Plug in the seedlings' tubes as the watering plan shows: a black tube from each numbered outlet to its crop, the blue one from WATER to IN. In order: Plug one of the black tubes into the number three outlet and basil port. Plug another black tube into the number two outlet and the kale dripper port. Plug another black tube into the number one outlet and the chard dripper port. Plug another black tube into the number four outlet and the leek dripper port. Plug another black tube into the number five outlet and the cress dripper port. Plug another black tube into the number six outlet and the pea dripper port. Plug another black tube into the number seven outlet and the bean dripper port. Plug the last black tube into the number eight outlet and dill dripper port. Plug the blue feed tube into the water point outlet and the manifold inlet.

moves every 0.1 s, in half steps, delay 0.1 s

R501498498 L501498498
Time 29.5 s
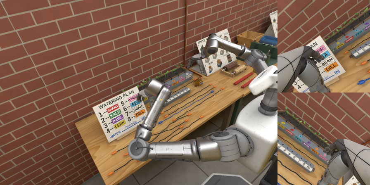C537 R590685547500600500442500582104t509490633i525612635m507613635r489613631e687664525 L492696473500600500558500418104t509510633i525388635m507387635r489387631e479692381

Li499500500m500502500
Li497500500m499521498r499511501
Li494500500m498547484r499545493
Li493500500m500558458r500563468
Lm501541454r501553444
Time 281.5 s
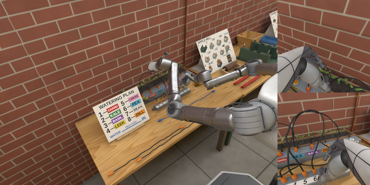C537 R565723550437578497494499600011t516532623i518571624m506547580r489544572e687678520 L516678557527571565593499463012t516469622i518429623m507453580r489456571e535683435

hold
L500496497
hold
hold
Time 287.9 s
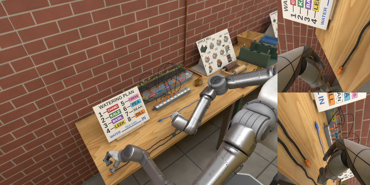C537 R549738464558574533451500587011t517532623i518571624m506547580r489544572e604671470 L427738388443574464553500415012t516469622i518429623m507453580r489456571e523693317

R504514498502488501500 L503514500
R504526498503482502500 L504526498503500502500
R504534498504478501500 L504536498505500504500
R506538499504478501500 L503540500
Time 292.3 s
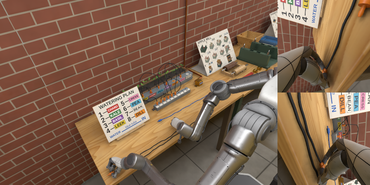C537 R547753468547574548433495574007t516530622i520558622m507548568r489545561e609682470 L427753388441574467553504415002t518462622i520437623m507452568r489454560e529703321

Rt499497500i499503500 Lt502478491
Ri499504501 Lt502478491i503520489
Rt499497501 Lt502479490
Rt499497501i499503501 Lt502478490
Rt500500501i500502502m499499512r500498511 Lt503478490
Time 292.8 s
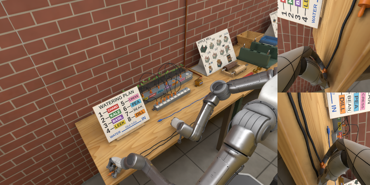C537 R547753468547574548433495574009t516529622i519560622m507548568r489545561e609682470 L427753388441574467553504415002t518462622i519437623m507452568r489454560e529703321

Rt501504501i500498502 Lt503478490
Lt503478490
Rt501505500i500496501 Lt503478490
Rt500501500i500499500 Lt503478490
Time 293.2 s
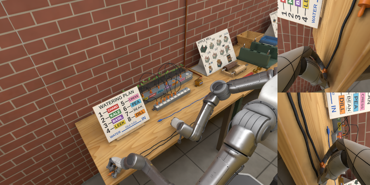C537 R547752467547574548433495574005t516532623i519560624m506547579r489543572e609682470 L427753388441574467553504415002t518462622i519437623m507452568r489454560e529703321

Rt501509497i502492496m500500499r500500498 Lt503478490
Rt502518494i504484491m500500497r500500497 Lt503478490
Rt502524490i504478486r500500497 Lt503478490
Rt502522491m500500497r500500497 Lt503478490
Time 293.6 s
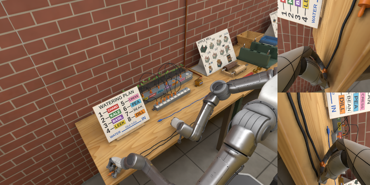C537 R547753468547574548433495574003t517534622i519559623m507547577r489543569e609682470 L427753388441574467553504415002t518462622i519437623m507452568r489454560e529703321

Rt502522491m500500497r500500497 Lt503478490
Rt502522491i504479487m500500497r500500497 Lt503478490
Rt502522491m500500497r500501497 Lt503478490
Rt502522491m500500497r500501497 Lt503478490
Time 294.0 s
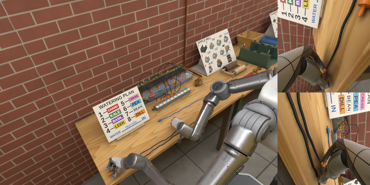C537 R547753468547574548433495574003t517534622i520559623m507547573r489544565e609682470 L427753388441574467553504415002t518462622i519437623m507452568r489454560e529703321

Rt502522491m500500497r500501497 Lt503478490
R504500498t502522491m500500497r500501497 L503496500t503478490
R502494497t502522491m500501497 L503492500t503478490
R500488500t502522491r500501498 L503486502t502480491i503518490
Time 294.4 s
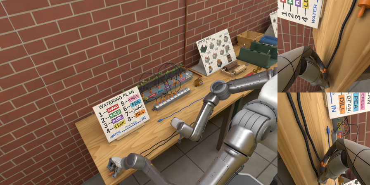C537 R547752467547574548433495574003t517534622i520558623m507547569r489545562e609682470 L427753388442574467553504415002t518462622i519437623m507452568r489454560e529703321

R499480504499502502500t502520493i504481489m500501498r500501498 L506480505503498500500t502486494i502513494m500499499r500499499
R500472510495504506500t501515495i502486493m500501498 L510474510503494500500t501491496i500508496
R499468517493504510500t501510497i502491496r500501499 L509472517506492499500e493498510
R496464525493506512500t501510497i500491495 L513468525508490499500
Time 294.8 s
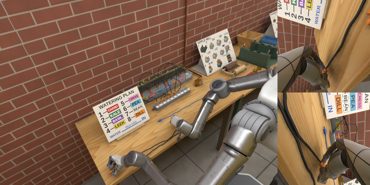C537 R546747469545577545434495575003t517534622i524558624m507549567r489546560e610679475 L428748390443575467556506417003t518463622i519437623m507451567r489453559e528702321

R494460531491508515500t501510497e509474537 L514464531508488499500m500501500r500501500
R494458538488510519500m500500501e509456547 L516462538511486499500
R495454546486512522500e512440557 L519458545514482498500
R497456550482514524500e519442560 L521456551515480497500
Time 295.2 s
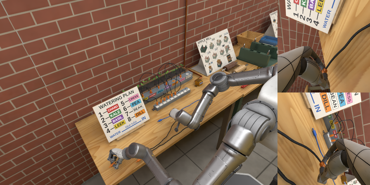C537 R544739477537586535440493580004t517533622i519558624m507549567r489547559e613671485 L432741398448579468565512425002t518463621i519437623m507451567r489453560e528705326

R497458556479514527500t501512496i502490494r500500501e532460563 L523456555515478497500t502489496i502510496
R504462561480514530500t502510496i502491495e547480564 L525458559518476496500t501487495i502512495m500500501r500500501
R510466563480516530500 L526458565520474497500t501489496i502509496
R515472562480516530500t501512496i502490494 L526458568520472497500t501487495i502512495
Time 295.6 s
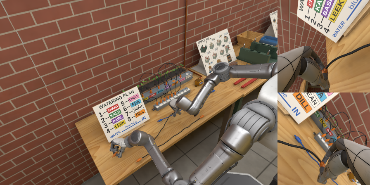C537 R543732489520596518451494587004t517533622i520559623m507549568r489547560e623665500 L437732411455585471577520439002t518463622i519437623m507452568r489454560e527711340

R521476561480514530500t502512497 L526464568520472497500t502484494i503514493
R526478561480514530500t501510497i501491495 L526468568520472497500t502482493i503516492
R531484562481516528500t502512496i502490495e583526543 L526472568521472496500t502480491i503518490
R537488564481516528500t502510497i502491496e588528540 L528476569521474496500t503478490i503520488
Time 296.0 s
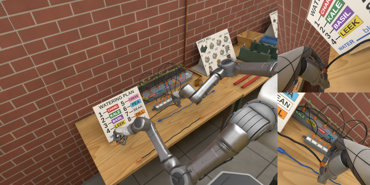C537 R546728500503600503460498592004t517533622i519559623m507549568r489547560e635666509 L441727425463589475587525458001t518462622i521437624m507452568r489453560e527714354

R541490565480514530500t502512496i502490495e592524538 L529480570520474497500t503479490
R542492563480516530500t501510497e594522532 L529486570520472497500t502484494i501515492m500500499r500500499
R542492563480516530500t501512496e592522525 L529488570520472497500t502487495i502512495
R542494563481516531500t501510497e592522518 L529492570520474497500t502485494i501514493
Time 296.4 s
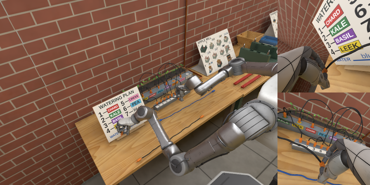C537 R554726516478597488473506596004t517533622i520559623m507549568r489547560e660672518 L448723442470594484595527483001t518462621i522438624m507451567r489453560e530717377

R544494561481514531500t502512497 L529496570518476496500t502483493i499516491
R542494557481514528500t502514495i502487493 L527496564518478496500t503481492i503518490
R538494552483512525500t502516494i503485492 L525496557517478498500t503478490i504520488
R531494544486512522500t502515495i503486493 L521496549514482498500t503478490
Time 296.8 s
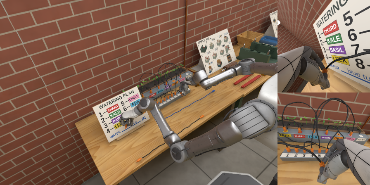C537 R562724528457588478480514597004t517534622i519559623m507549568r489547560e678677520 L453723457475596492597525504002t518462622i519437624m507452567r489454560e535715393

R528496539488510519500t502510497i502491496m500500499r500500499 L518498542511486499500t503480491i504518490
R521496531489508517500 L516498532508488499500t502483493i502516492
R519496525492506514500i502491495e528504499 L513498525508490499500t502488495i502511495
R512496517495504509500m500500501 L508498519506492499500t502490496i502508496
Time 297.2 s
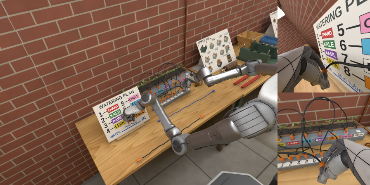C537 R566723535445580475484520597004t517534622i520559624m507549567r489547559e687679520 L457723465477597497596524515002t518462622i519437624m507452567r489454560e537714401

R510498510496504505500 L506498512504494498500
R505498504498502503500 L504498505
hold
hold
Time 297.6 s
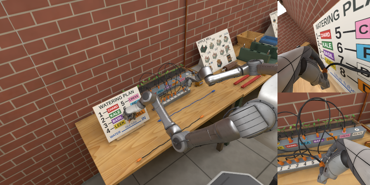C537 R567723537443578474485521597004t517534622i520559623m507549568r489547559e689679519 L457723467478597498596523518002t518462622i520437624m507452567r489454560e538713404

hold
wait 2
R500498497 L500500497
hold
R500498497
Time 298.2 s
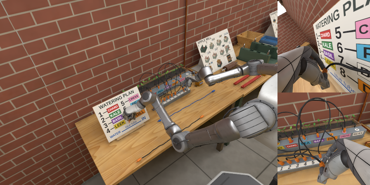C537 R567723537443578474485521597004t517534622i520559623m507549568r489547559e689679519 L457723467478597498596523518002t518462622i520437624m507452567r489454560e538713404

hold
hold
hold
B500497500
B500489500
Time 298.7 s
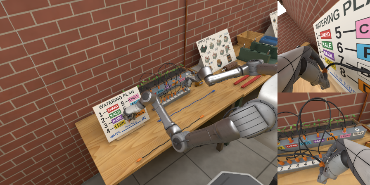C537 R567723537443578474485521597004t517534622i520559623m507549568r489547559e689679520 L457723467478597498596522518002t518462622i520437624m507452567r489454560e538713404

L504496498 B500478500
B499466500
B499456500
B499447500
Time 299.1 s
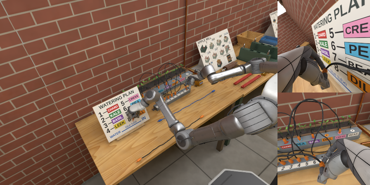C537 R578723544443578474485521597004t517534622i520559623m507549568r489547559e701679527 L469723474478597498596522518002t518462622i520437624m507452567r489454560e550713411

B500441500
B500436500
B499434500
B499435500
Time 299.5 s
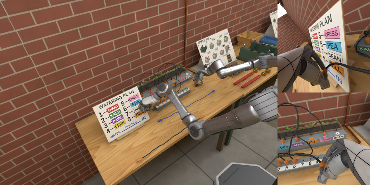C537 R600723559443578474485521597004t517534622i520559623m507549568r489547559e723679541 L491723488478597498596522518002t518462622i520437624m507452567r489454560e572713425

B499438500
B499442500
B499449500
B500458500
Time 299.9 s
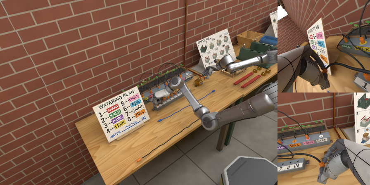C537 R622723572443578474485521597004t517534622i520559623m507549568r489547559e744679555 L513723502477597497596523518002t518462622i520437624m507452567r489454560e593713439

B500468500
B500480500
B500492500
hold
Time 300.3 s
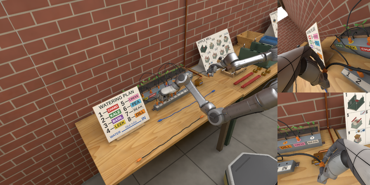C537 R630723577443578474485521597004t517534622i520559623m507549568r489547559e752679560 L521723507477597497596523518002t518462622i520437624m507452567r489454560e601713444

hold
hold
hold
hold
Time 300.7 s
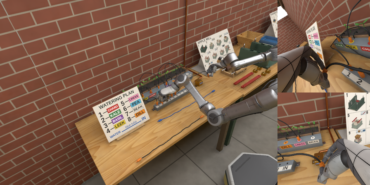C537 R629723577443578474485521597004t517534622i520559623m507549568r489547559e752679560 L520723507478597498596523518002t518462622i520437624m507452567r489454560e601713444

R499496502 L508500499502498501500
R496496505 L511504499503496500500
R495496506 L520506500504494498500
R494496511 L530508503507492498500
